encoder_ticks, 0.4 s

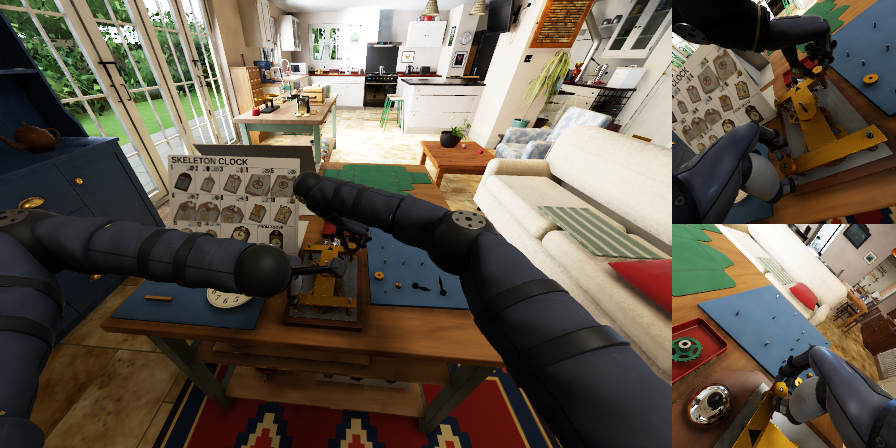R joints 92 -8 -95 50 68 -114 132, 611 -9 84, 1 -1 -100, 19 -98 1, 16, tips 13 31 124, 24 62 125, 6 62 125, -10 43 56, -22 41 51. L joints 96 41 -98 134 55 -92 103, 440 117 83, 0 0 -100, -99 -15 0, 29, tips 15 -25 124, 24 -69 125, 6 -69 125, -10 -40 66, -22 -39 60. Torso joints 576. Base. Camera 136 6 509, 80 5 -60, 6 -100 0
3093,1958,966,2619,2818,756,3551,16,13,31,124,24,62,125,6,62,125,-10,43,56,-22,41,51,3145,2510,935,3574,2674,998,3222,29,15,-25,124,24,-69,125,6,-69,125,-10,-40,66,-22,-39,60,576,0,0,2048

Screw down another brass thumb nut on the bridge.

3092,1953,965,2608,2820,757,3542,2,15,36,123,23,59,125,6,60,125,-10,43,56,-21,41,51,3145,2513,934,3574,2673,1002,3215,20,15,-30,124,24,-65,125,6,-65,125,-10,-40,66,-21,-39,60,576,0,0,2048
